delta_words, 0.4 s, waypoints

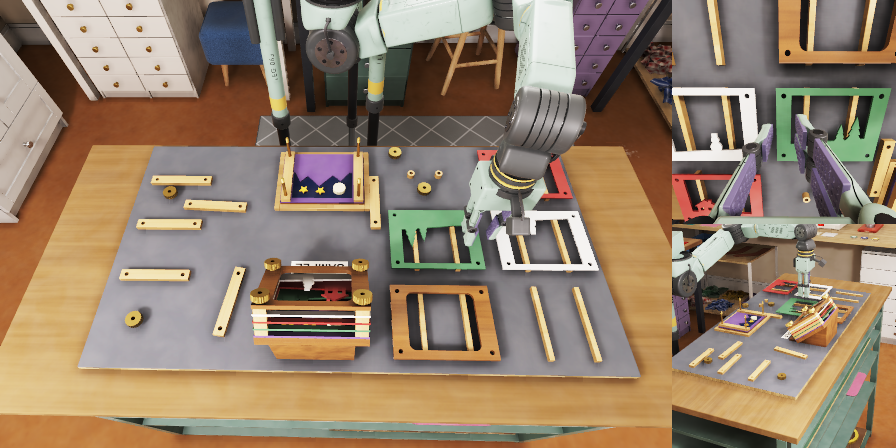R 234 581 347, 0 100 0, -100 0 2, 28. Base. Camera 1508, -2 85 53, 100 2 0

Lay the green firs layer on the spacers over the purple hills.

R down 30 away 1 tipaway 0 B500500500
